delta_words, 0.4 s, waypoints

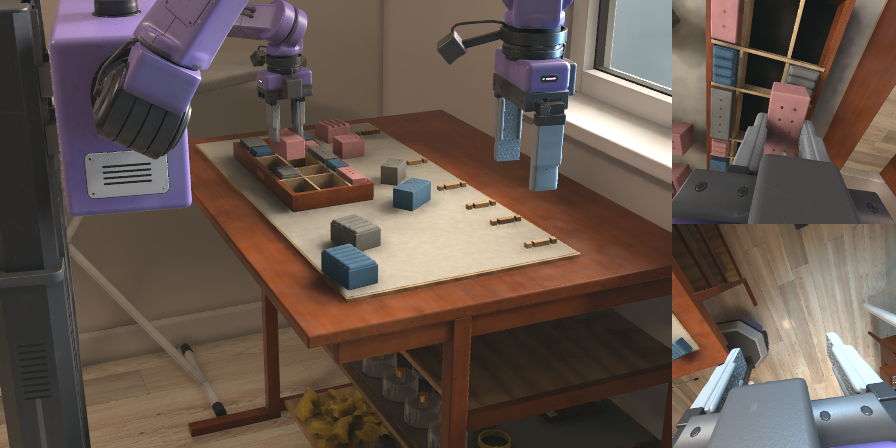R 206 361 1071, 0 100 0, 22 0 -98, 94. L -100 568 1878, 1 100 -1, -90 0 -44, 38. Base. Camera 679, 0 37 93, 100 1 0

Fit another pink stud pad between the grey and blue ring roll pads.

R right 0 tipaway 0 L left 27 down 9 away 27 cw 3 close 10 B500500500
